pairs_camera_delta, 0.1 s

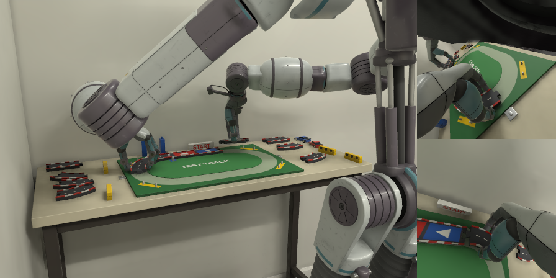R 97 -7 1487, 8 99 10, 0 -10 100, 47, tips 21 22 153, 30 89 155, 5 90 154. L -233 85 1275, 4 97 25, -99 7 -12, 48, tips 21 -23 153, 30 -91 154, 6 -92 154. Base. Camera 418, -1 -97 -25

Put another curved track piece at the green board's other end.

R: position x=-1 y=+12 z=+3 rotation rx=+0.7 ry=+0.7 rz=+0.2 grip=-15 thumb thumb_x=+1 thumb_y=+12 thumb_z=-2 index index_x=+0 index_y=-8 index_z=-1 middle middle_x=+0 middle_y=-4 middle_z=-1 | L: position x=+0 y=+1 z=+0 rotation rx=+0.1 ry=+0.0 rz=+0.0 grip=-15 thumb thumb_x=+1 thumb_y=-11 thumb_z=-2 index index_x=+0 index_y=+7 index_z=-1 middle middle_x=+0 middle_y=+4 middle_z=-1 | base forward=+0 left=+0 turn_left=+0.0
